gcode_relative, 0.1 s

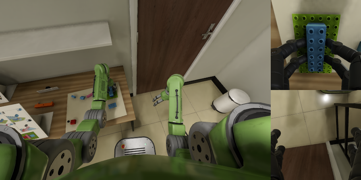R 388 -246 102, 0 0 -100, 0 100 0, 126, tips 18 -74 147, 18 74 147, -18 74 147, -18 -74 147. L 561 170 49, 0 0 -100, -18 98 0, 30, tips 19 23 146, 18 -23 146, -18 -23 146, -18 23 146. Base. Camera 101 -6 781, 52 -5 -86, -9 -100 0

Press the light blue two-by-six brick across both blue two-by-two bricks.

T1 G91 G1 X-0.4 Y0.1 Z0.2
T2 G91 G1 X-0.4 Y0.0 Z1.0 A0.0 B0.0 C0.0 S45.0
T2 M100 (thumb) 0.0 4.5 0.0
T2 M100 (index) 0.0 -3.3 0.0
T2 M100 (middle) 0.0 -4.3 0.0
T2 M100 (ring) 0.0 4.2 0.0
